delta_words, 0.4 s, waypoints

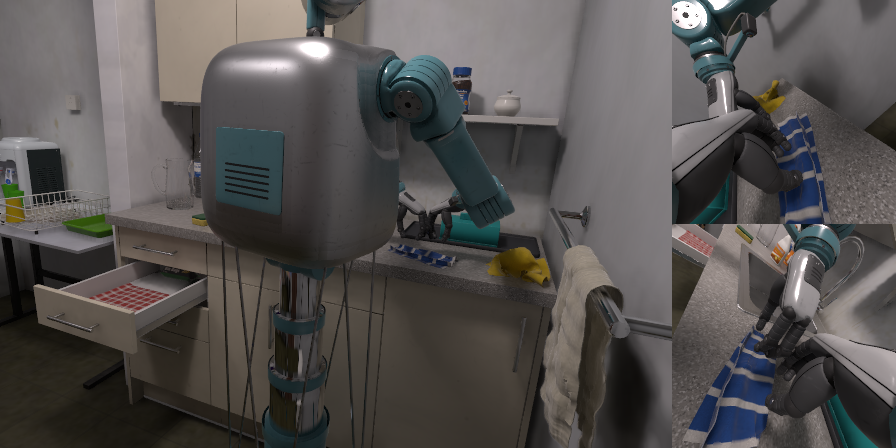R 338 342 1239, -1 100 3, -50 -3 86, 32, tips 15 23 124, 21 70 125, 4 71 125. L 254 342 1250, 3 100 -1, -91 3 41, 33, tips 15 -23 124, 21 -71 125, 4 -71 125. Base. Camera 706, 1 25 97, 100 -5 0

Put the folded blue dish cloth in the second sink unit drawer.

R left 15 down 7 away 21 ccw 18 tipleft 1t500500500i500500500m500500500 L right 14 down 7 near 19 cw 18 close 1t499501501i500500500m500500500 B500500500
